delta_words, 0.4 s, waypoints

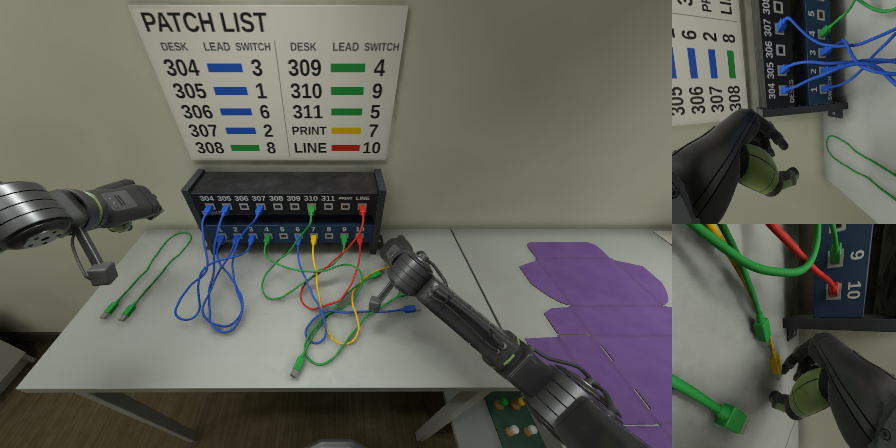R 187 536 440, 57 74 35, -52 0 85, 15, tips 15 26 124, 15 68 126, 6 44 74, -10 40 66, -21 39 59. L -405 340 390, -55 71 44, -62 0 -78, 16, tips 15 -25 124, 15 -68 125, 6 -44 74, -10 -40 66, -22 -39 59. Base. Head 0 42. Camera 1351, 0 67 75, 100 0 0

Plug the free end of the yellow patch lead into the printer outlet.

R left 20 down 1 away 2 tipnear 1 cw 6 tipleft 1 open 1t500500500i499500500m500500500r500500500l500500501 L right 0 close 1t500500500i499500500m500500500r500500500l500500500
